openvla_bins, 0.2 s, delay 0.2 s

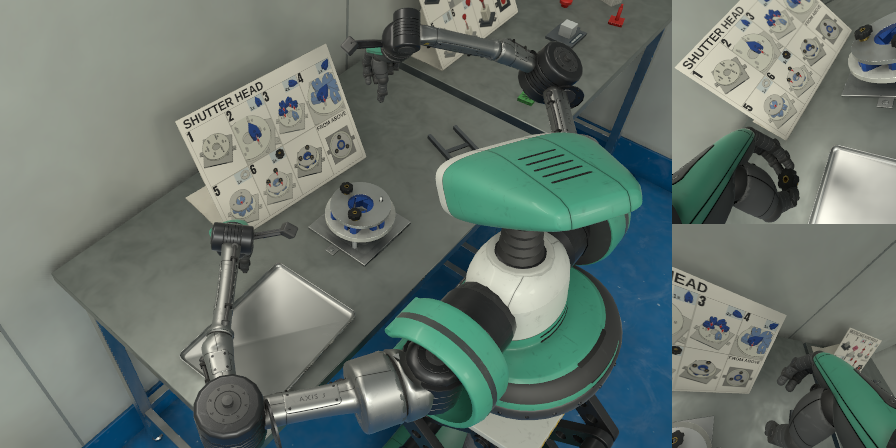R 86 -287 1383, 0 66 75, -25 -72 64, 46, tips 15 17 124, 24 77 125, 6 77 125, -10 40 66, -21 39 60. L -189 74 1341, -2 66 75, 23 73 -64, 20, tips 16 -28 124, 24 -62 125, 6 -64 125, -10 -42 56, -22 -41 51. Base. Camera 1152, 0 -66 -75

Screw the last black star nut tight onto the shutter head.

128 128 128 128 128 128 122 128 128 128 128 128 128 128 128 128 128 128 128 128 128 128 164 106 137 129 130 131 13 128 128 128 128 128 128 128 128 128 128 128 128 128 128 128 128 128 128
